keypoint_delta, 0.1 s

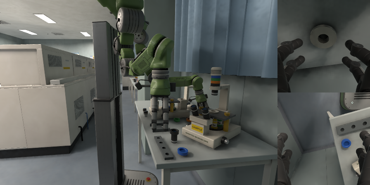R 75 189 512, 0 100 0, 14 0 99, 126, tips 18 -74 147, 18 74 147, -18 74 147, -18 -74 147. L 495 347 1063, 29 96 -4, 16 0 99, 77, tips 18 46 147, 18 -46 147, -18 -46 147, -18 46 147. Base. Camera 1195, 0 17 99, 100 2 0

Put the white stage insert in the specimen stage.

R498500500501499500501499500 L499501500500501494502500503t500500500i500500500m500500500r500500500 B500500500
